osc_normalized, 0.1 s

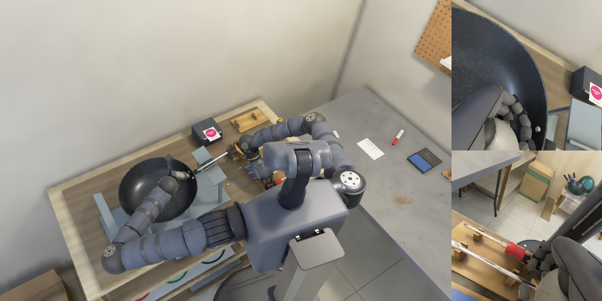R 430 -141 47, 5 -21 -98, -98 -22 0, 12, tips 18 28 106, 17 66 108, 7 44 74, -10 41 66, -21 39 59. L 476 222 182, 28 -79 -54, -65 -57 50, 0, tips 17 -40 105, 20 -51 107, 6 -44 68, -10 -42 60, -21 -40 55. Base. Camera -417 386 1478, 58 -22 -78, -33 -94 2

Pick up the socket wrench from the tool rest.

[0.003, -0.005, -0.013, 0.000, 0.000, 0.000, 0.76, 0.000, 0.000, 0.000, 0.000, 0.000, 0.000, 0.000, 0.000, 0.000, 0.000, 0.000, 0.000, 0.000, 0.000, 0.000, 0.000, 0.000, 0.000, 0.000, 0.000, 0.000, 1.00, 0.000, 0.000, 0.000, 0.000, 0.000, 0.000, 0.000, 0.000, 0.000, 0.000, 0.000, 0.000, 0.000, 0.000, 0.000, 0.000, 0.000, 0.000]
